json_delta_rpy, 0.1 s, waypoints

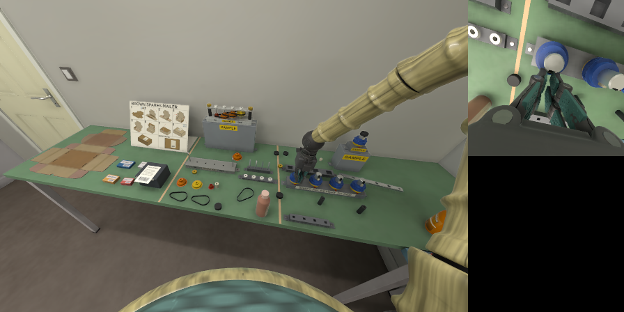R 658 -366 970, 0 0 -100, -24 -97 0, 8. Base. Camera 135 -5 1576, 76 -4 -65, -5 -100 0

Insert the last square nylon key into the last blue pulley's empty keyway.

{"arm": {"position": {"x": 0.2, "y": 0.5, "z": -3.1}, "rotation": {"roll": -0.2, "pitch": -0.1, "yaw": 0.0}, "grip": 0.06}, "base": {"forward": -0.2, "left": 0.0, "turn_left": 0.0}}
